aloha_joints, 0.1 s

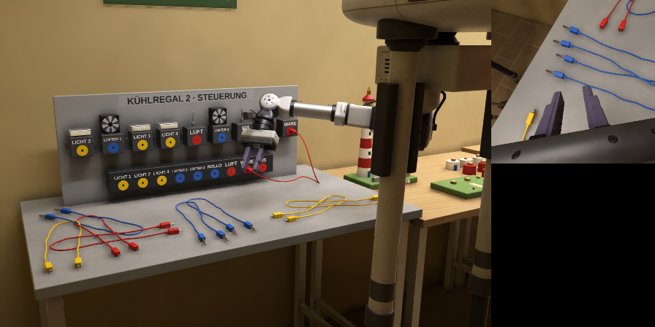R joints 43 83 -85 91 123 -86 -77, 712 140 153, -38 53 -76, 82 57 0, 28. Torso joints 675. Base. Camera -535 809 508, 86 -45 -24, -46 -89 0
[0.750, 1.455, -1.488, 1.585, 2.149, -1.499, -1.349, 0.25, 0.675, 0.000, 0.000, 0.000]

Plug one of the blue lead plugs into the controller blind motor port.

[0.609, 1.453, -1.506, 1.517, 2.160, -1.591, -1.504, 0.25, 0.674, 0.000, 0.000, 0.000]
